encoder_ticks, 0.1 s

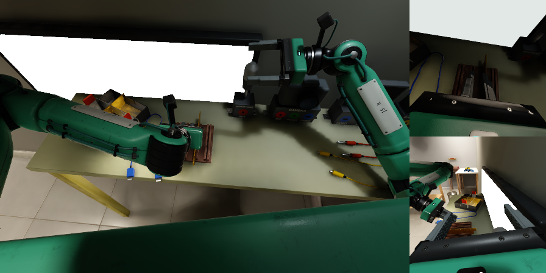R joints 29 48 -15 116 -67 56 -52, 547 -176 244, 24 96 -15, 96 -22 15, 110. L joints 81 23 -102 136 22 -95 -80, 471 9 93, 76 -18 -62, -23 -97 0, 16. Torso joints 564. Camera 126 -9 543, 56 -6 -83, -10 -99 0
2372,2589,1873,3368,1291,2685,1460,110,2970,2315,886,3592,2301,963,1143,16,564

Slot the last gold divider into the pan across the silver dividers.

2372,2588,1873,3368,1291,2685,1460,110,2950,2255,881,3570,2289,909,1174,16,564
